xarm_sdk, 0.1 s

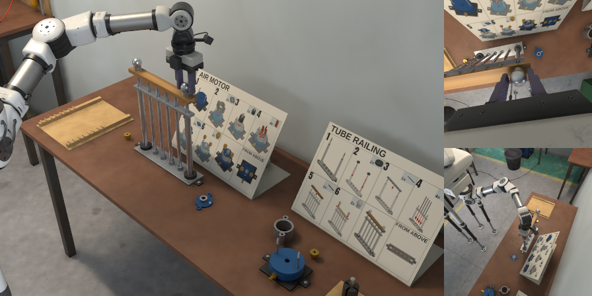R 819 -87 346, 1 0 -100, 3 -100 0, 40. Base. Camera -102 -1143 1117, 58 57 -58, 70 -72 0
arm.set_servo_cartesian([818.9, -87.2, 345.7, 179.9, -0.5, 1.8])
arm.set_gripper_position(308)
base.move(0.0, 0.0, 0.0)

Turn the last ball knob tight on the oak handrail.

arm.set_servo_cartesian([818.9, -87.2, 345.7, 179.9, -0.5, 28.8])
